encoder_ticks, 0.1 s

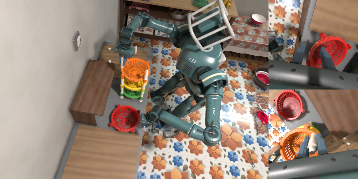R joints 104 23 -80 79 97 -97 13, 527 -70 364, 14 13 -98, 71 -70 1, 19. L joints 82 65 -92 112 -104 70 -59, 460 278 129, 23 -7 -97, 92 -32 24, 40. Torso joints 342. Base. Camera 713 675 1219, -20 -52 -83, -96 25 8
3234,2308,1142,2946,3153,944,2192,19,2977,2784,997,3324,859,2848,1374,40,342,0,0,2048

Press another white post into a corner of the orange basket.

3240,2249,1145,2899,3149,945,2204,0,2976,2783,997,3323,859,2848,1374,40,342,0,0,2048
